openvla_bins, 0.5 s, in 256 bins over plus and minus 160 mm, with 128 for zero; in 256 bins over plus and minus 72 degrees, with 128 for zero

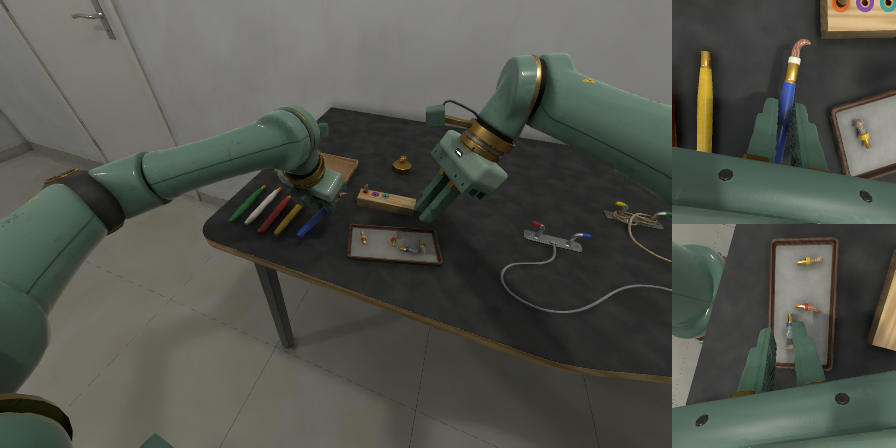R 152 -23 461, -43 69 58, -14 -68 72, 17. L -21 -37 567, 23 40 89, 84 38 -39, 13. Camera 414, 0 -72 -70

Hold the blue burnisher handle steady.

128 128 128 128 128 128 39 153 140 106 135 158 141 0
